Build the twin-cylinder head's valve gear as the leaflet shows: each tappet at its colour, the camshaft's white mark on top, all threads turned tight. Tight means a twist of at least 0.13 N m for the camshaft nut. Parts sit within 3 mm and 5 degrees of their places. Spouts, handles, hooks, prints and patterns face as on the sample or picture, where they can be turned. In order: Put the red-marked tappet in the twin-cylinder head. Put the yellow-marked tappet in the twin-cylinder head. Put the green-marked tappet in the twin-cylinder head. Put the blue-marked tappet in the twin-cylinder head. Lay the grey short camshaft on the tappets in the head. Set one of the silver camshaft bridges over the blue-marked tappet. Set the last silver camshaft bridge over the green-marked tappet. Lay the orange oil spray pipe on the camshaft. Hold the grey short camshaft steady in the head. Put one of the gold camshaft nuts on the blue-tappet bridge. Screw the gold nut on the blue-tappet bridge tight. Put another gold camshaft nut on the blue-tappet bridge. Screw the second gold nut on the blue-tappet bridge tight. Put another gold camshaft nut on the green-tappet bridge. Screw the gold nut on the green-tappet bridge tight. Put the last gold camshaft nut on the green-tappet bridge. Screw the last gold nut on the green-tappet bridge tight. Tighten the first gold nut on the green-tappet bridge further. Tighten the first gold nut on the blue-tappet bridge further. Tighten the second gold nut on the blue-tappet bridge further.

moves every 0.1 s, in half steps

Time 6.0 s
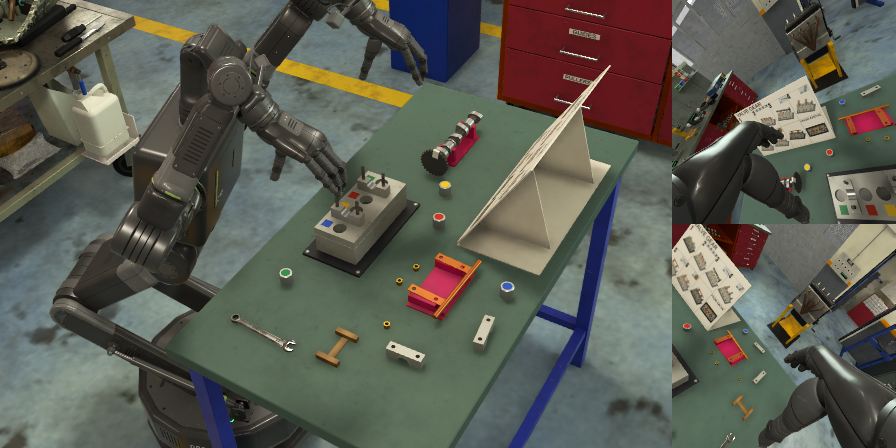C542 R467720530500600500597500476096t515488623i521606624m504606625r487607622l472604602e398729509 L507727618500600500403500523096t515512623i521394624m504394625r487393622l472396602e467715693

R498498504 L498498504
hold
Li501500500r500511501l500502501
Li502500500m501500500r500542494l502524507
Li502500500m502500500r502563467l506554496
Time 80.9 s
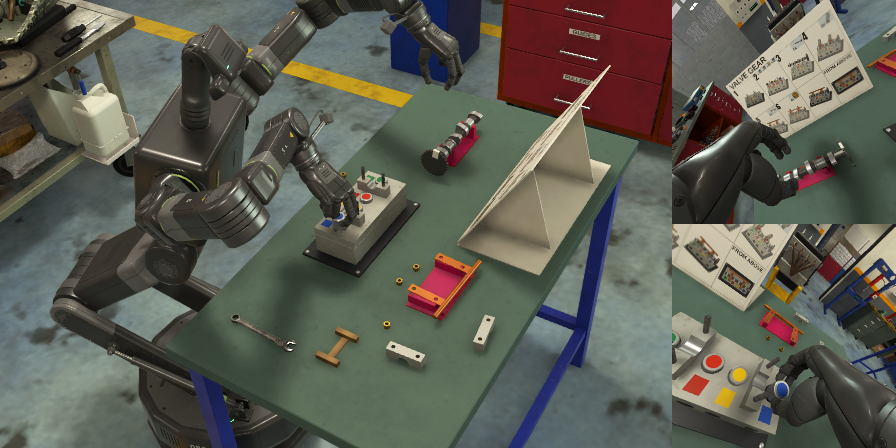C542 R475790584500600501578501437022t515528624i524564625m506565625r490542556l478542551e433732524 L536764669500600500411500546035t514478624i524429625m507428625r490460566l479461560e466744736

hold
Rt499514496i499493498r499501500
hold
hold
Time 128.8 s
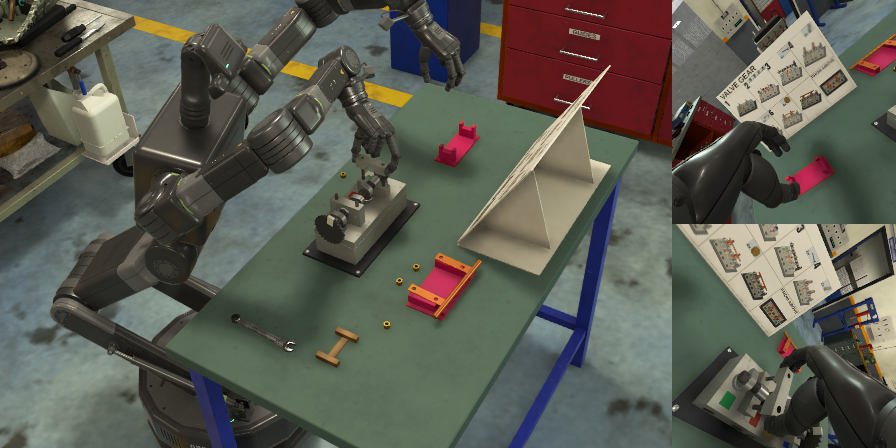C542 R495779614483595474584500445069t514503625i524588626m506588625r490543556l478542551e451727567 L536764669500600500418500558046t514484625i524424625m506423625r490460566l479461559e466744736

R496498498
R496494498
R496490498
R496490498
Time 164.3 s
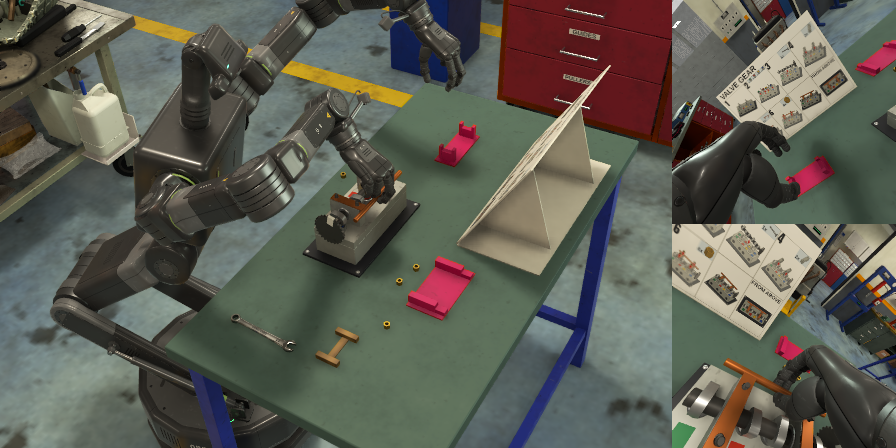C542 R497786596503600501579499439005t515536624i524555626m507556625r490543556l478542550e443731538 L536764669500600500418500558046t514484625i524424625m506423625r490460566l479461559e466744736

Rt503517494i498490496m499492496
Rt501506498i499497499m499497499
R498496498t500499500i500501500m500501500
R498494498t500499500i500501500
R498486500t500499500i500502500m500502500
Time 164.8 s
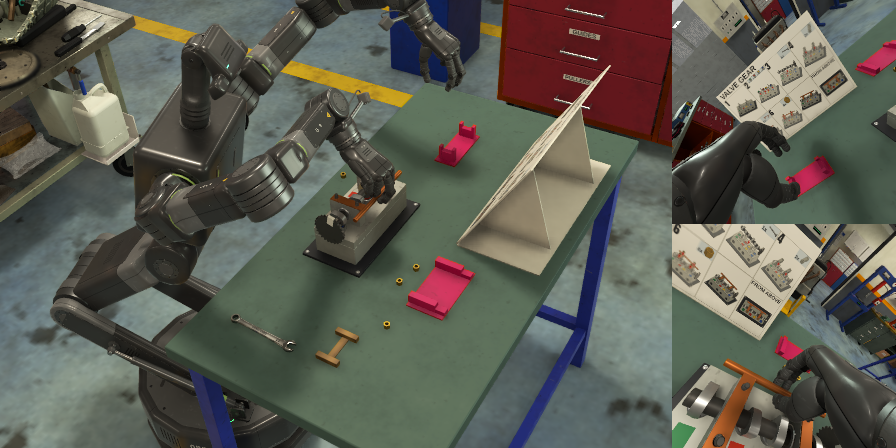C542 R497786596503600502579499438009t515533624i524556626m507557625r490543556l478542550e443731538 L536764669500600500418500558046t514484625i524424625m506423625r490460566l479461559e466744736

R498478500t500499500i500502500m500502500
R496476500t500495500i500507500m500506500r500499501l500499501
R496480498i500508500m500506500r500499502l501497503
R498486498t500497500r500498506l500499504
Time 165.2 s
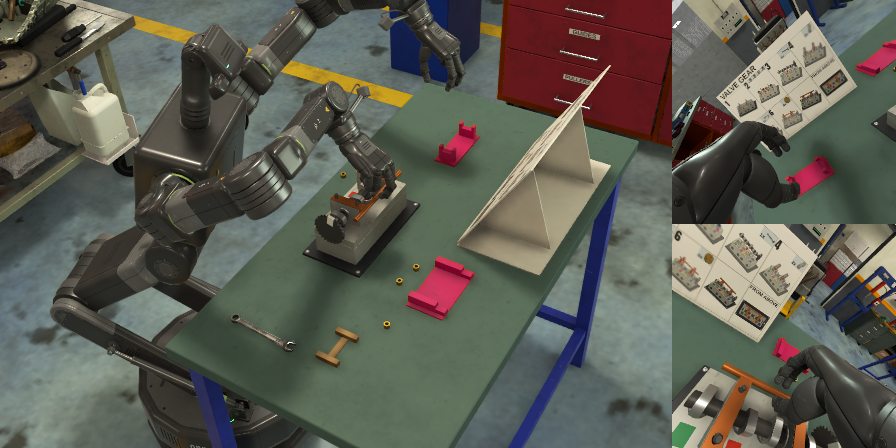C542 R497782596503600501579499438018t515529624i524562626m507563625r490542557l478540552e442729538 L536764669500600500418500558046t514484625i524424625m506423625r490460566l479461559e466744736

Rm499502500r500499504l500499503
Rr500499506l501500506
Rr500499505l501499504
Rr500500501l500500501
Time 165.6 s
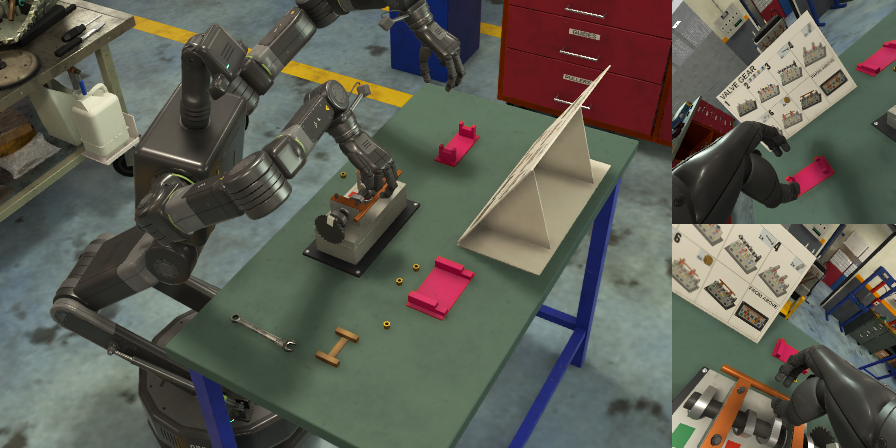C542 R497781596503600502579499438021t515528624i524565626m506565625r490540564l479539558e442729538 L536764669500600500418500558046t514484625i524424625m506423625r490460566l479461559e466744736

Rt500496501i499506501m500497498
Rt500484502i497519502m499485486r500500499
Rt500470501i494532500m499479468r500500501l501500500
Rt500466498i495533497m500486460r500500502l501500502
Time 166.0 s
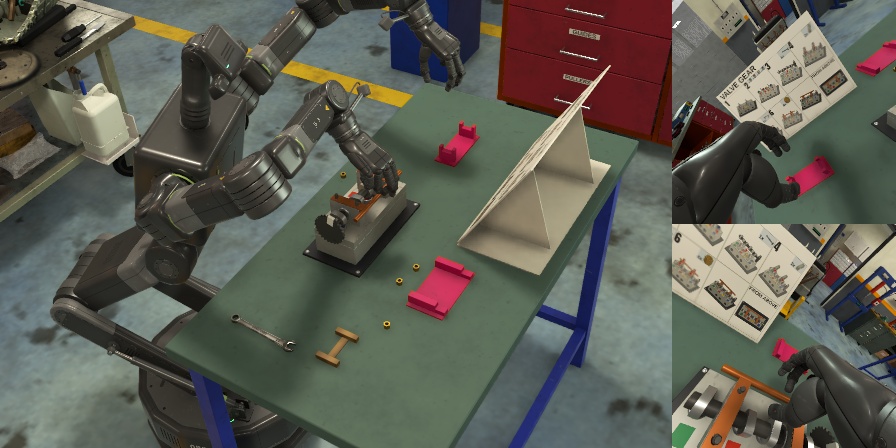C542 R497781596503600502579499438038t514513627i521584628m505549610r490541563l478539557e442729538 L536764669500600500418500558046t514484625i524424625m506423625r490460566l479461559e466744736

Rt501474497i494522496m501494466r500500502
Rm501500482r500500502l500500502
Rm500499492
Rm500500497
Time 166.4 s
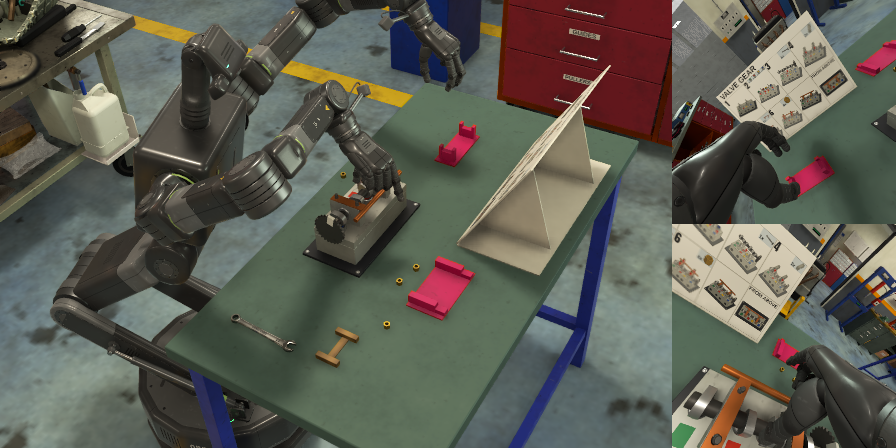C542 R497781596503600502579499438070t515488623i515604624m506544576r490541566l479539559e442729538 L536764669500600500418500558046t514484625i524424625m506423625r490460566l479461559e466744736

hold
hold
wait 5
R496488498t500508502i500498501
R494478495500496500500t500513502i500492501
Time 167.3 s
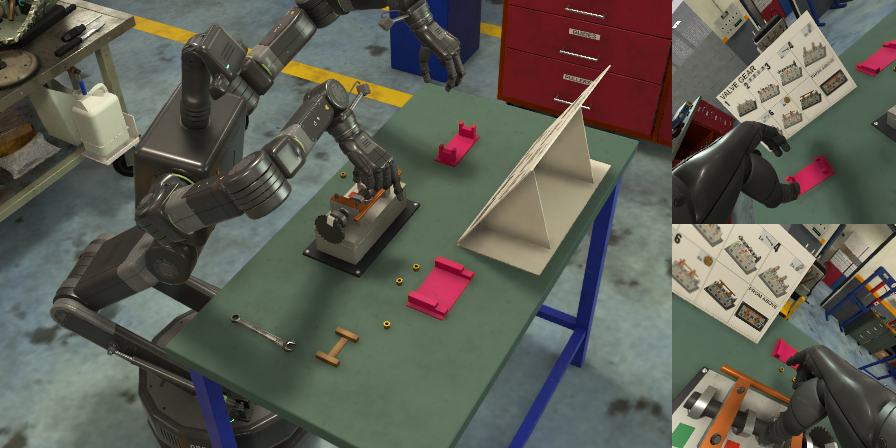C542 R497780596503600501579499439067t516492624i515603625m506544574r490541566l479539559e442729538 L536764669500600500418500558046t514484625i524424625m506423625r490460566l479461559e466744736

R489476491500482500500t500516501i500488501
R479482486500466502500t500512500i500487500
R472486479500454502500t499510500i499489500
R468488475500448500500t499512500i499488500e460522434
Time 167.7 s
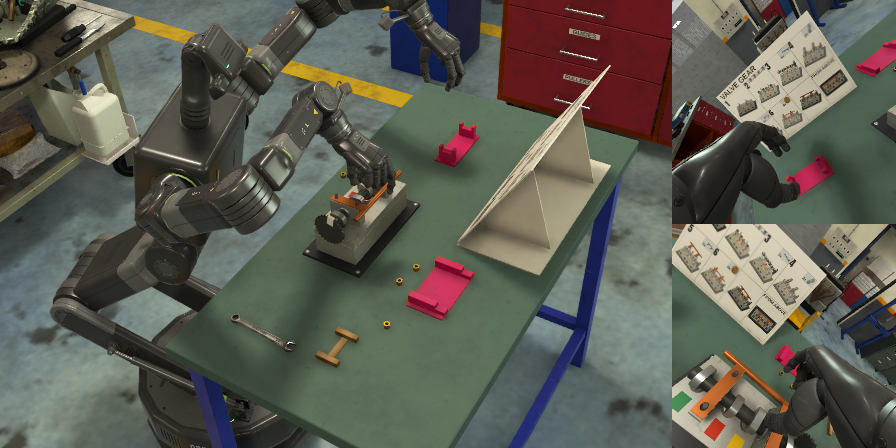C542 R493777593501600502592499462042t515508625i515587625m506544574r490541566l479539559e437730530 L536764669500600500418500558046t514484625i524424625m506423625r490460566l479461559e466744736

R466488475500444500500t500514500i500488500e456526434
R466490477500444500500t500511500i500489500e455532436
R466492477500444500500t500509500i500488500
R466492477500444500500t500508500i500489500
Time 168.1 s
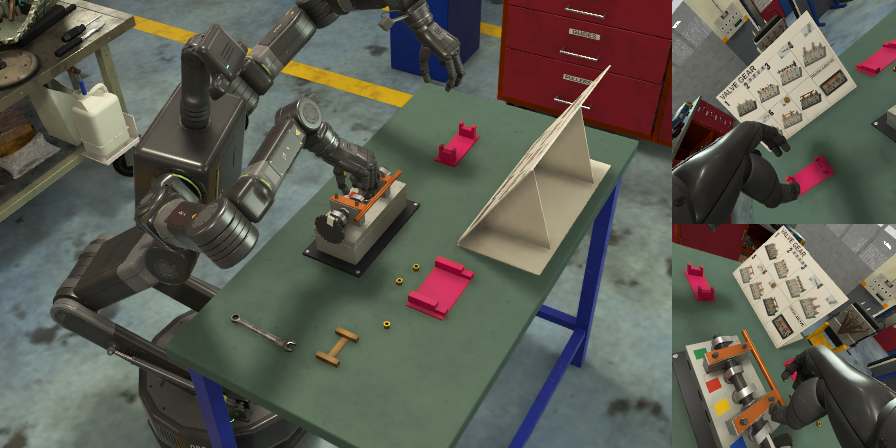C542 R486775588501600502600499502021t515522625i515572626m506544574r490541566l479539559e428737517 L536764669500600500418500558046t514484625i524424625m506423625r490460566l479461559e466744736

R466490475500442500500t500504500i500494500
R466490475498444502500t500504500i500496500
R466490475498444500500t500502499i500496499
R466490477500444500500t501509498i501489498m500500498r500500498l500500499e467536469
